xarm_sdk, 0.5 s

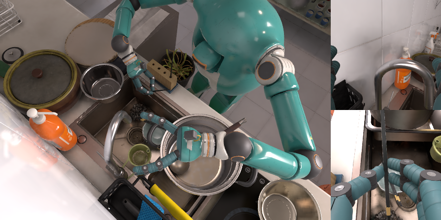R 397 -28 320, -15 79 -60, 95 29 13, 1, tips 0 -9 145, 12 9 147, -12 9 147. L 577 260 651, 82 -57 -7, -57 -82 -3, 126, tips 0 75 145, 12 -74 147, -12 -74 147. Base. Camera 640 433 1228, -25 -34 -91, -85 52 4
right.set_servo_cartesian([396.7, -28.3, 319.9, 167.7, -52.2, 116.6])
right.set_gripper_position(7)
right.move_thumb(0.0, -9.3, 145.2)
right.move_index(11.5, 8.7, 146.7)
right.move_middle(-11.5, 8.8, 146.8)
left.set_servo_cartesian([576.9, 260.3, 651.4, -152.9, -85.6, -62.0])
left.set_gripper_position(850)
left.move_thumb(0.0, 75.2, 145.4)
left.move_index(11.5, -74.1, 146.5)
left.move_middle(-11.5, -74.1, 146.5)
base.move(0.0, 0.0, 0.0)

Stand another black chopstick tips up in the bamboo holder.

right.set_servo_cartesian([346.3, -65.3, 386.9, 160.0, -73.3, 117.5])
right.set_gripper_position(0)
right.move_thumb(0.0, 1.2, 140.2)
right.move_index(11.5, -0.1, 143.3)
right.move_middle(-11.5, 0.1, 143.3)
left.set_servo_cartesian([577.0, 260.3, 651.1, -153.3, -85.6, -61.6])
base.move(-0.2, 0.1, 0.0)
